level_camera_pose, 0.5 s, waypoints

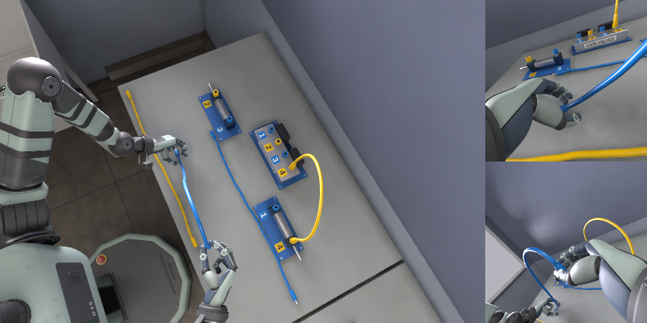R -40 699 33, -49 2 87, 87 -1 49, 8, tips 13 30 104, 21 50 106, 6 50 105, -8 35 47. L -163 984 331, 40 86 -33, -64 0 -77, 30, tips 13 -18 104, 20 -61 105, 5 -60 105, -8 -34 56. Base. Camera 1009, 4 95 31, 100 -5 0
R490675258451502587587499549008t500500500i500500500m500500500r500500500 L459746333540586467436500423030t500500500i500500500m500500500r500500500 B500500500

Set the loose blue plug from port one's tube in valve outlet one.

R490675258451502587587499549000t502519492i497490496m499491495 L457746334542585469439501421030r500501499
